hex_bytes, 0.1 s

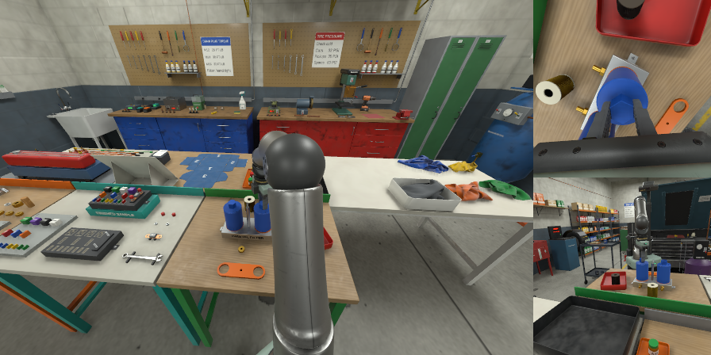R -15 513 580, 0 100 0, 44 0 -90, 31. Base. Camera 694, 0 55 84, 100 0 0

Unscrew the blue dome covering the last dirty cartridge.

8058027FF8027FE522FFF800800800
